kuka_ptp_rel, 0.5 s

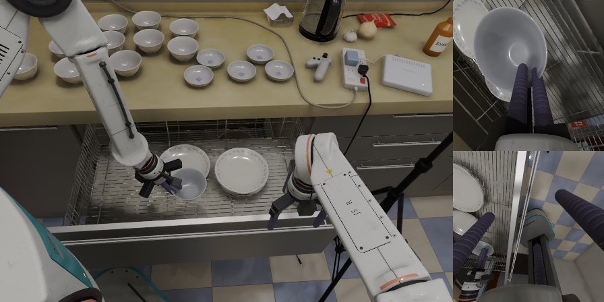R joints 119 57 56 113 74 90 -172, 550 -268 318, 0 0 -100, 26 -97 0, 116. L joints 133 -2 19 133 0 23 -71, 452 65 181, 29 -25 -92, -92 -33 -20, 11. Torso joints 675. Camera 171 -338 1022, 48 36 -80, 65 -76 4

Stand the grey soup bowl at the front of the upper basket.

R: PTP_REL {A1 0.06, A2 0.02, A3 0.00, A4 0.08, A5 -0.02, A6 0.03, A7 0.06}
L: PTP_REL {A1 -18.22, A2 -4.01, A3 -2.53, A4 -9.89, A5 -6.86, A6 9.30, A7 -2.49}
L: GRIP(0.0)
